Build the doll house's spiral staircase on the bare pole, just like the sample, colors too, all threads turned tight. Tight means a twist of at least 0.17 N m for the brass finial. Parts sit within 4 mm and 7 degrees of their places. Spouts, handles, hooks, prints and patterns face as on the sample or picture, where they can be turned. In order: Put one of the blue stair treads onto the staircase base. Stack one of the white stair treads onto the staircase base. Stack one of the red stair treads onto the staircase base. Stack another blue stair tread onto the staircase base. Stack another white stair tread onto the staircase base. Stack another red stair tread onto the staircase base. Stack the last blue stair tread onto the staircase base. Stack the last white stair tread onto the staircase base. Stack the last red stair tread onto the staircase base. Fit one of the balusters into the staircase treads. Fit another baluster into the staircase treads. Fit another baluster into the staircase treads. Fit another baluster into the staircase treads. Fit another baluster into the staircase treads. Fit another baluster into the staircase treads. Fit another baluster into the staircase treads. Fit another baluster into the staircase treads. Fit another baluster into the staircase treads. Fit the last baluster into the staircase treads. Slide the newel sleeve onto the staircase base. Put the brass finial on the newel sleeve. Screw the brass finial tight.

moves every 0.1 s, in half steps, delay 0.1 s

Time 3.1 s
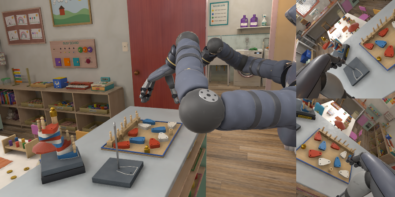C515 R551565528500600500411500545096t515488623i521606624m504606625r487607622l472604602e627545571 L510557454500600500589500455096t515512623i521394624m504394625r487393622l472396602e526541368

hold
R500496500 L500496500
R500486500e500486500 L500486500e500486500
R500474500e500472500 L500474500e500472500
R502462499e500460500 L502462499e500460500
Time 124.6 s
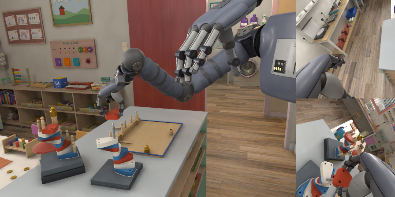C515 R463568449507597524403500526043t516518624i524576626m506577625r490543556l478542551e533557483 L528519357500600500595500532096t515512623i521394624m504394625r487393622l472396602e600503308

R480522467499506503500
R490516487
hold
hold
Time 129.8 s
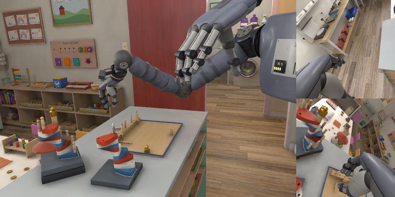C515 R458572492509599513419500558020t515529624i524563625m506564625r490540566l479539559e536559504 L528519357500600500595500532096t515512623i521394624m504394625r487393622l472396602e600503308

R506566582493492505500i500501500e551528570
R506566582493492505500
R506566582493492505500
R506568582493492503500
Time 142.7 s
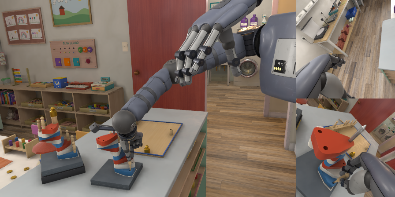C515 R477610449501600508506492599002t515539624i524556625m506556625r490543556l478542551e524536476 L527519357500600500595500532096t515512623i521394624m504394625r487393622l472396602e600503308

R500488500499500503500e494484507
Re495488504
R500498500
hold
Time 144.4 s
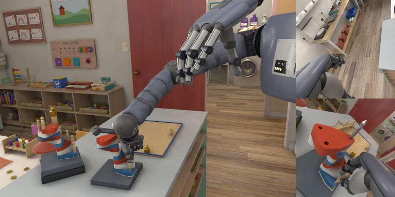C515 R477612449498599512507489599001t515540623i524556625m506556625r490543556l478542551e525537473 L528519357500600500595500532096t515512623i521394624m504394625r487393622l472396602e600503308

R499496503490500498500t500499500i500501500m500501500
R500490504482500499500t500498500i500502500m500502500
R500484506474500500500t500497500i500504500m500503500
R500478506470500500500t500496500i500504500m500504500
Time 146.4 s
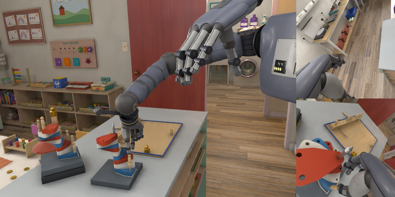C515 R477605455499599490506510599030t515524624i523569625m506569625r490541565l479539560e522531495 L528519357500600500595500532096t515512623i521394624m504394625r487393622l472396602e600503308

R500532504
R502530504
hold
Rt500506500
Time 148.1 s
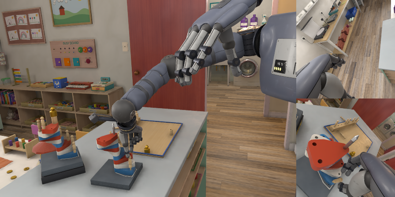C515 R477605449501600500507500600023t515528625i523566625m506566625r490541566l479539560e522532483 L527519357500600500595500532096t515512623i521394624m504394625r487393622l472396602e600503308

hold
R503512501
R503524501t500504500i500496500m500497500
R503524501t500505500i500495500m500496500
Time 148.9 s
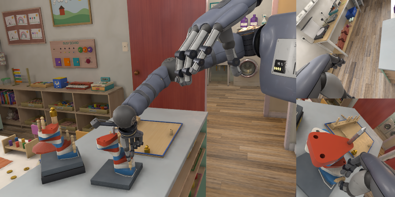C515 R477610450501600500507500600012t515533624i524559626m506560625r490540566l479539560e523535482 L528519357500600500595500532096t515512623i521394624m504394625r487393622l472396602e600503308

Rt500505500i500494500m500496500
Rt500505500i500494500m500496500
Rt500500499i500494499m500498500
R499500498t500505498i499498499m500498499r500500499
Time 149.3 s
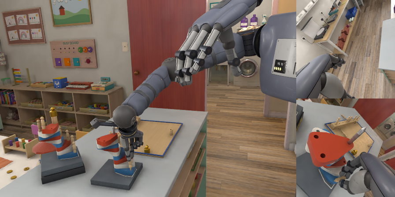C515 R477609449501600500507500600005t515536625i524555626m506557625r490540566l479539560e523535482 L528519357500600500595500532096t515512623i521394624m504394625r487393622l472396602e600503308

R496500495t501511496i499497498m500497498r500500497l500500498
R495500493t501514496m500496498l501500497
R497500493t501512496i499496498r500500497
Ri498494498m500495498r500500497l501501497
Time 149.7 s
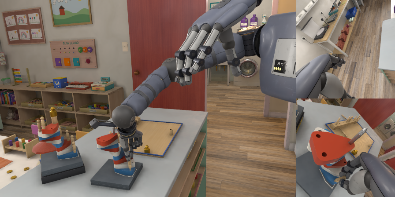C515 R477610449501600500507500600003t515538624i524554626m506557625r490540563l479539557e523535480 L528519357500600500595500532096t515512623i521394624m504394625r487393622l472396602e600503308

hold
Rm499494497r500500497l500500498
Rr500500497l500500498
Rt501511496l500500498
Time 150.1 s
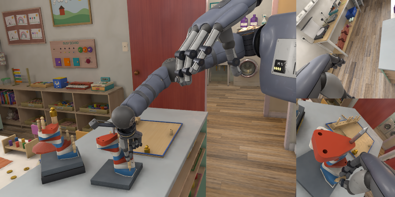C515 R476610448501600500507500600003t515538624i523554626m506557625r491540560l479540555e523535480 L528519357500600500595500532096t515512623i521394624m504394625r487393622l472396602e600503308

Rt501512496i499493497r500501497l500501498
R499500498l500501498
hold
R498500496r499501499l500501499
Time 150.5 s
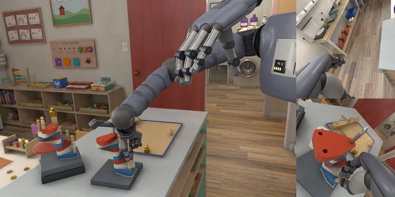C515 R476610448501600500507500600002t515538624i524554625m506556625r491541557l479541552e523535480 L528519357500600500595500532096t515512623i521394624m504394625r487393622l472396602e600503308

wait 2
Ri498494498r500501499
hold
Rt500509497i499496498m500496498
R500498500498500501500t500503499i500498499m500498499
R501496502496500502500t500499500i500501500m500501500r500499500
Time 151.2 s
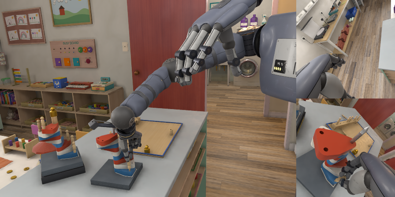C515 R476610448501600500507500600002t515538624i524554625m506557625r490543556l478542551e524535479 L528519357500600500595500532096t515512623i521394624m504394625r487393622l472396602e600503308

R501494502494500500500t500498500i500502500m500502500
R501494502492500501500t500497500i500503500m500503500
R500494500494500500500t500496500i500504500m500504500
Rt500489500i500513500m500511500r500499502l500499501
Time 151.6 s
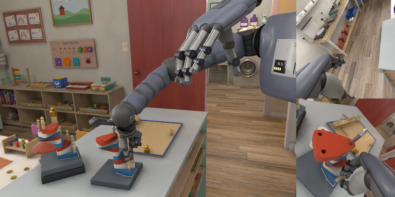C515 R476609448500600496506504600007t515536624i524556625m506559625r490542556l478542551e523535482 L527519357500600500595500532096t515512623i521394624m504394625r487393622l472396602e600503308

Rm500509500r500499506l500498505
Rr500499505l500499504
Rt500497500m501502500l500499503
R501500502r500501504l500500502
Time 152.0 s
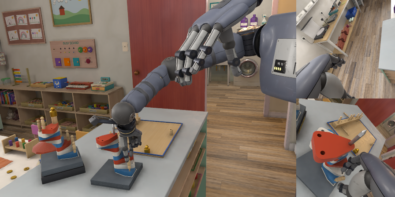C515 R476608448500600495507505600028t515525624i524569625m506569625r490540561l478540555e523534483 L528519357500600500595500532096t515512623i521394624m504394625r487393622l472396602e600503308

R502494504498500501500
R501488508496500500500l501500502
R502486521494500500500r500500502e494482537
R502488532494500500500l500500502
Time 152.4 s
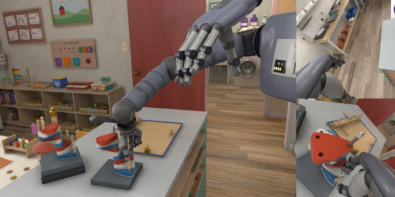C515 R476607449500600493506507600030t515525624i524569625m507569625r490541565l478540558e522533487 L528519357500600500595500532096t515512623i521394624m504394625r487393622l472396602e600503308

R502496530r500499501
R501506519l500500501
R501510508
R502512504
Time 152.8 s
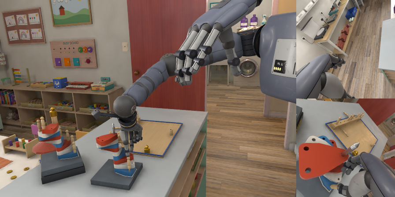C515 R477607454500600490506510599030t515525624i524569625m507569625r490540566l478540559e522532492 L528519357500600500595500532096t515512623i521394624m504394625r487393622l472396602e600503308

R502518504
R501526508
R501536508
R500542506
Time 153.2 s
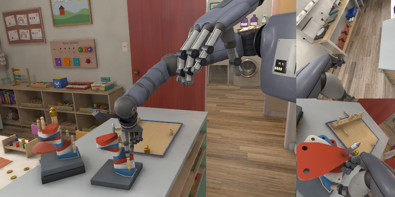C515 R477608454499599489506511599032t516522624i524569625m507569625r490540566l478540559e523533493 L528519357500600500595500532096t515512623i521394624m504394625r487393622l472396602e600503308

R500544504t499503501
R502542504
R504540505t500504501
R503538503
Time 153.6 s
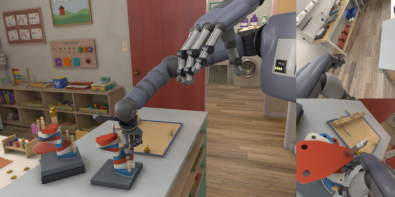C515 R476610455498599488506512599032t514522624i524569625m507569625r490540566l478540559e523534493 L529519357500600500595500532096t515512623i521394624m504394625r487393622l472396602e600503308

R501528502t500505500
R501518502
R503510501t501505500
R504504500t501506500
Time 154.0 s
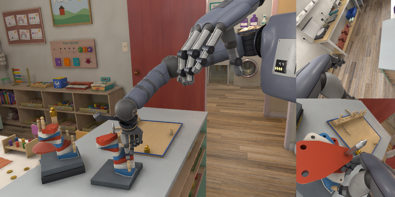C515 R476610455498599488506512599032t514522625i524569625m507569625r490540566l478540559e523534493 L528519357500600500595500532096t515512623i521394624m504394625r487393622l472396602e600503308

R504502500
Rt501505499
R501504502
Rt500503499
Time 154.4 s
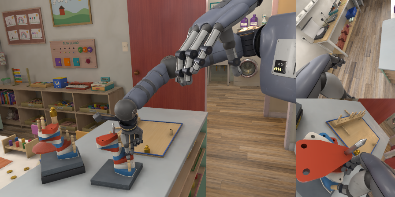C515 R477610454499599489506511599029t515526625i524569625m507569625r490540566l478540559e523534493 L528519357500600500595500532096t515512623i521394624m504394625r487393622l472396602e600503308

Rt500501499
hold
R500498500
R500490500t499500500
R500480511500496500500t500499500
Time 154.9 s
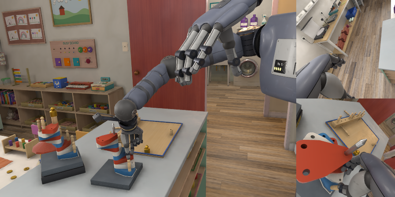C515 R477610455500600490506510599027t515527624i524569625m507569625r490540566l478540559e523534493 L528519357500600500595500532096t515512623i521394624m504394625r487393622l472396602e600503308

R501476528500490500500t500498500
R502476556502482499500e502474562
R502480582503476501500t500503500i499495500m500497500e506468582
R501488600503470501500m500496501
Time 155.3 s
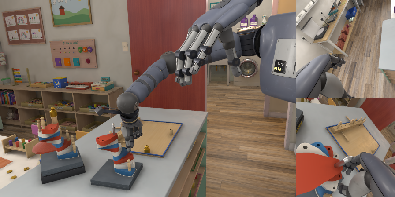C515 R477605463500600491497509600029t515525624i524569625m507569625r490540566l478540559e523531500 L528519357500600500595500532096t515512623i521394624m504394625r487393622l472396602e600503308

R502496608502466499500m500496501
R501500610502466499500t500501500m500499500
R501500610503466501500t500505499i500496499m500497498r500500498l501500499
R503500610503466501500t500499500i500499500m500498499r499500500l501499500
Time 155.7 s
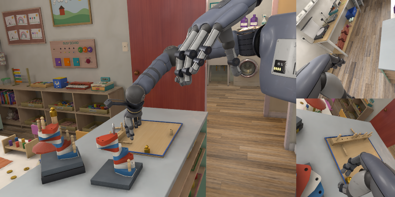C515 R477604486502600493473507596021t515529624i523564625m507565625r490540566l478540559e528526522 L528519357500600500595500532096t515512623i521394624m504394625r487393622l472396602e600503308

R503500610503466501500t500504499i500497499m500496499r500500499e552476587
R504500611503466501500t501507498i500496499m499495499r500500497l500500498e559476583
R501498610501466502500t500499500i500501500m500501500r500500501l500500501e563480577
R503500610501466502500t499497501i500503501m500503501l500500501e567484571
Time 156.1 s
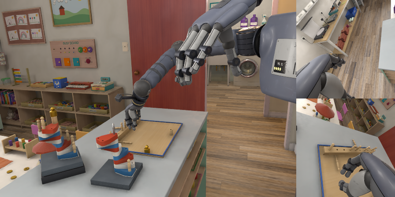C515 R478604513503600495446505584011t516534622i523560624m506561624r490540564l479539558e543520545 L528519357500600500595500532096t515512623i521394624m504394625r487393622l472396602e600503308

R503500610503466501500t499495502r500500502e568488563
R503500610503466501500e570486557
R502500612501468502500e566488548
R501500610501468502500e564486543
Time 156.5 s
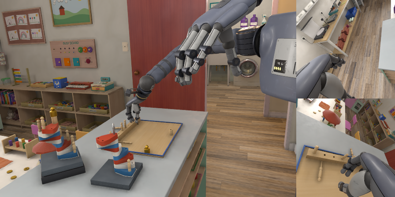C515 R478604534503600497429504570019t515529624i523564625m506564625r490540566l479539559e554518555 L528519357500600500595500532096t515512623i521394624m504394625r487393622l472396602e600502308

R502500612502466504500
R503498610502466504500
R503500610501466502500
R503500605501466502500
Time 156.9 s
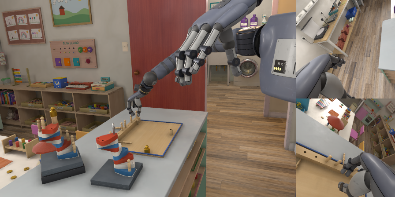C515 R479604561502600498412503548020t515529624i523564625m506564625r490540566l479539559e568515563 L528519357500600500595500532096t515512623i521394624m504394625r487393622l472396602e600503308

R502500601501468502500
R501504584502474504500
R500510567502478504500
R502514556503480501500
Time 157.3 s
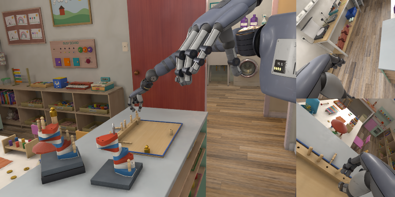C515 R479605579501600499405501530020t515529624i523564625m506564625r490540566l479539559e570515564 L528519357500600500595500532096t515512623i521394624m504394625r487393622l472396602e600503308

R501516549503484501500
R501520539500488500500
R500518526500492500500
hold
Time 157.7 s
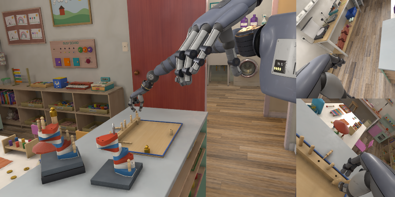C515 R479608587501600500402501521020t515529624i523564625m506564625r490540566l479539559e567517563 L528519357500600500595500532096t515512623i521394624m504394625r487393622l472396602e600503308

hold
hold
hold
R500500500
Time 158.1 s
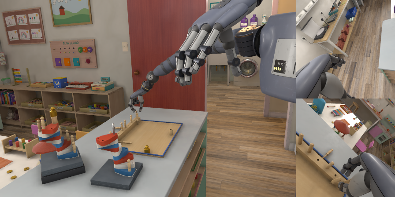C515 R479609588501600500402500520020t515529624i523564625m506564625r490540566l479539559e566518562 L528519357500600500595500532096t515512623i521394624m504394625r487393622l472396602e600503308

R500502500
R499514498
R499526498
R500532500
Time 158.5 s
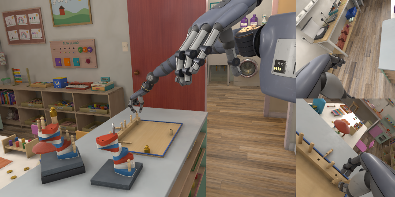C515 R479611588501600500402501520020t515529624i523564625m506564625r490540566l479539559e565519562 L528519357500600500595500532096t515512623i521394624m504394625r487393622l472396602e600503308

R500530500501500502500t500505500i500496500m500496500
R500524500i500495500
R500518500t500505500i500495500m500495500
R500508500t500505500i500495500m500495500
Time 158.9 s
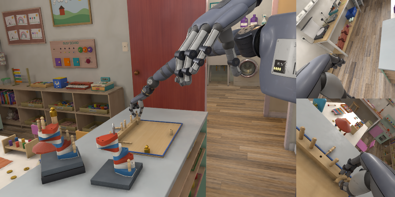C515 R479617588500600500402500520012t515533624i523560626m506561625r490540566l479539559e563522560 L528519357500600500595500532096t515512623i521394624m504394625r487393622l472396602e600503308

Rt500504500i500495500m500495500
Rt500505500i500494500m500495500
R500500500t500500499i500499500m500495500
Rt501505498i500497499m500499499
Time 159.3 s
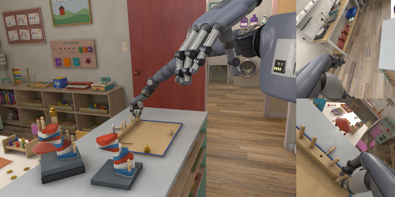C515 R479618588500600500402500520005t515536625i524556626m506556626r490540566l479539559e562523559 L528519357500600500595500532096t515512623i521394624m504394625r487393622l472396602e600503308

R500500500t501511496i499496498m500498498r500500498l500501498
R500490500t501514496i499495498m500497498r500500497l501500497
R500474500t501512497m499496498r500500497l501500497
R501450497i498494498m499495498r500500497l501500497
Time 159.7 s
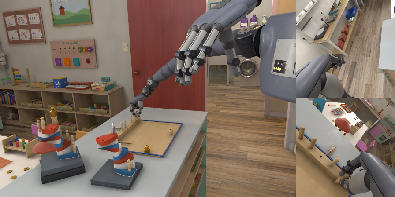C515 R479616588500600500402500520003t515538624i524556626m507556625r490540564l479539557e563523560 L527519357500600500595500532096t515512623i521394624m504394625r487393622l472396602e600503308

R501432491m499494497r500500497
R502426480500504500500t501510496r500500497l500500498
R501428467498506501500t501511496r500500497l500500498
R501434452498510501500t501512495i499493497l500500498
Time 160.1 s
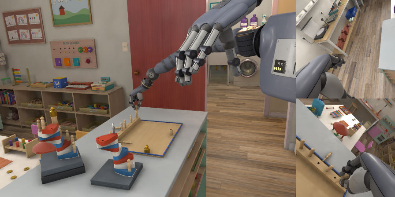C515 R479602585500600500402499522003t515538624i523556626m506556625r490540560l479539554e569516564 L528519357500600500595500532096t515512623i521394624m504394625r487393622l472396602e600503308

R502444432500514500500r500501497l500501498
R500456413502518499500
R497472401501520502500t502512496l500501499
R497486395501522502500r499501499l500501499
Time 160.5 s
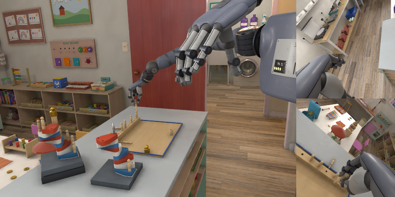C515 R479591569499600501405499533002t515538624i524555625m506556625r491541557l479540552e577513567 L528519357500600500595500532096t515512623i521394624m504394625r487393622l472396602e600503308

R498496392501522502500
R500500392501522502500
R500502393501522502500r500502499l500501499
R500502392501522502500
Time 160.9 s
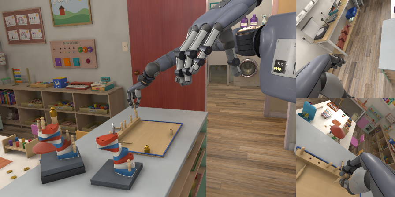C515 R479590546498600502412497547002t515538624i524555625m506556625r490541557l478541551e573514565 L528519357500600500595500532096t515512623i521394624m504394625r487393622l472396602e600503308

R500500392500522500500e438510472
R500500392500522500500e432508463
R500500392501522502500e427506455
R500502393500522500500
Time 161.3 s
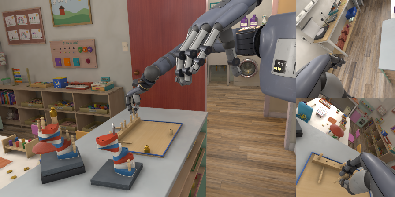C515 R479590523497600503421496561002t515538624i524555625m506556625r490543556l478542551e560516559 L528519357500600500595500532096t515512623i521394624m504394625r487393622l472396602e600502308

R500500393500522500500
R500500393503522501500
R500500392503522501500
R500500392502522499500
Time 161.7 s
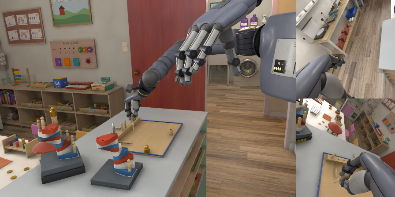C515 R479590500496600504432494573002t515538624i524555625m506556625r490543556l478542551e544519546 L528519357500600500595500532096t515512623i521394624m504394625r487393622l472396602e600502308

R500500392500522500500e433512404
R500504393501520502500
R500512393503520501500
R500526398502520499500
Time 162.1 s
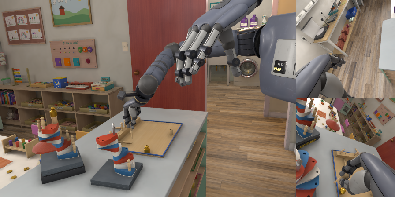C515 R479591477496600506444493583002t515538624i524555625m506556625r490543556l478542551e530522526 L528519357500600500595500532096t515512623i521394624m504394625r487393622l472396602e600503308

R500542407500518500500
R500548424501516502500
R502540449501510502500e492524434
R500524470500506500500
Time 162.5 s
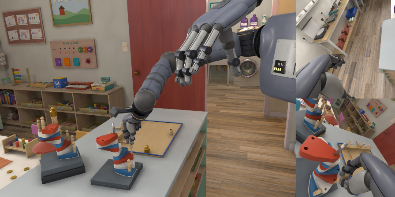C515 R479600459497600508456492589002t515538624i524555625m506556625r490543556l478542551e523531504 L527519357500600500595500532096t515512623i521394624m504394625r487393622l472396602e600503308

R500510489
hold
hold
hold
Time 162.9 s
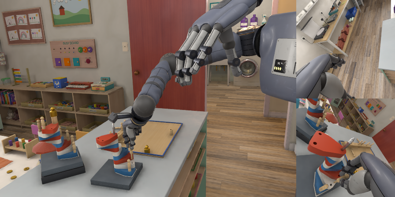C515 R479602456497600508457492590002t515538624i524555625m506556625r490543556l478542551e523532499 L528519357500600500595500532096t515512623i521394624m504394625r487393622l472396602e600502308

R501502493501500502500
R502506490502500504500
R503510492
R501510497
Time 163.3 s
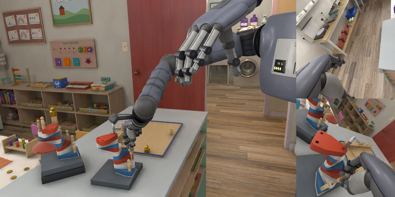C515 R479603455495600508457491590002t515538624i524555625m506556625r490543556l478542551e523533498 L528519357500600500595500532096t515512623i521394624m504394625r487393622l472396602e600502308

R500512500
R501516502
R500518500
R500516500
